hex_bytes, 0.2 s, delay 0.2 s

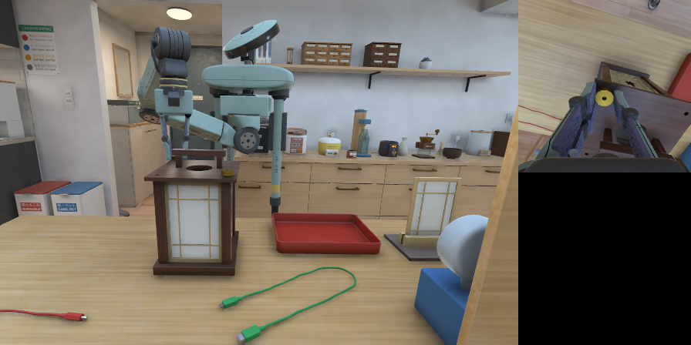R -204 112 655, -1 100 0, 96 1 28, 24. Base. Camera 1159, 1 24 97, 100 -3 0

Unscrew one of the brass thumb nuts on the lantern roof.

7FB8097FE807803D74ACD800800800
